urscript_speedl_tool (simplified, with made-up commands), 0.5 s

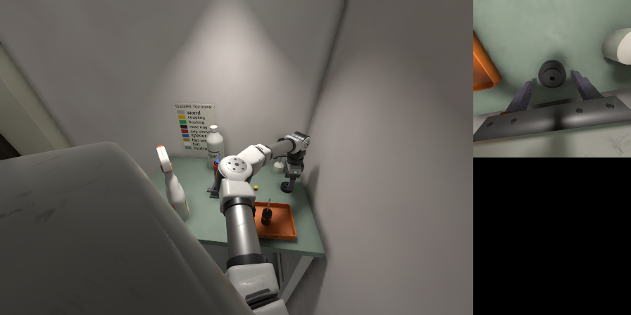R 252 535 561, -1 100 0, 12 0 99, 79. Base. Head 46 35. Camera 1479, 0 57 82, 100 0 0

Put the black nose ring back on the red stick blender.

speedl(in_tool([-0.001, 0.001, 0.074, 0.00, 0.00, 0.00]), a=5)
rq_move(72)
set_base([0.000, 0.000, 0.000])
set_head([0.00, 0.00])
